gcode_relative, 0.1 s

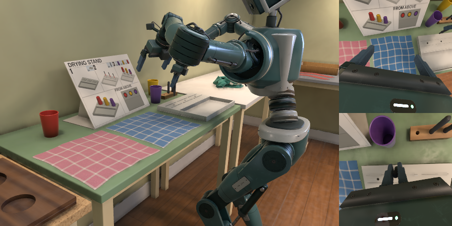R 526 -98 111, 33 5 -94, 17 -99 0, 13. L 401 268 263, 55 -20 -81, -34 -94 -1, 110. Base. Camera -258 1165 436, 51 -80 -31, -84 -54 3

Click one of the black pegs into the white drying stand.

T1 G91 G1 X-13.6 Y16.4 Z-0.5 A0.0 B0.0 C0.0 S0.1
